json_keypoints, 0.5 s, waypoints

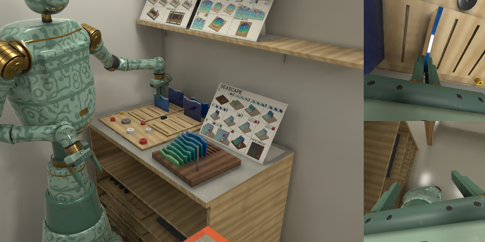R 249 -142 924, 49 -1 -87, -1 -100 1, 110. L 184 695 975, 0 0 -100, -50 -87 0, 5. Base. Camera 1010 -1096 1707, -32 85 -41, 93 36 1
{"right": {"points": [189.5, -140.5, 1028.2, 249.2, -76.5, 923.5, 248.1, -206.5, 924.1]}, "left": {"points": [183.6, 695.4, 1094.9, 177.8, 684.2, 974.9, 190.5, 706.2, 974.9]}, "base": [0.0, 0.0, 0.000]}

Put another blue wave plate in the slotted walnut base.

{"right": {"points": [189.6, -140.6, 1028.2, 249.3, -76.7, 923.4, 248.1, -206.7, 924.1]}, "left": {"points": [189.3, 688.5, 1114.1, 184.8, 679.5, 994.0, 195.0, 697.1, 994.1]}}
